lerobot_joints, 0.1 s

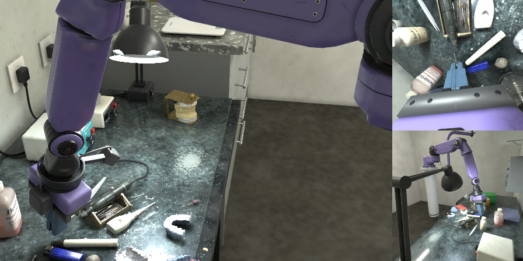R joints -12 -6 81 78 130 -5 152, 590 165 43, 31 3 -95, -95 -9 -31, 3. Camera 7 426 583, 59 -62 -51, -72 -69 0
{"j1.pos": -12.3, "j2.pos": -6.1, "j3.pos": 80.9, "j4.pos": 78.1, "j5.pos": 130.0, "j6.pos": -5.2, "j7.pos": 152.2, "grip.pos": 3}

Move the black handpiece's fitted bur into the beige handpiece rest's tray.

{"j1.pos": -13.4, "j2.pos": -0.4, "j3.pos": 77.3, "j4.pos": 84.4, "j5.pos": 125.6, "j6.pos": -0.5, "j7.pos": 151.6, "grip.pos": 0}
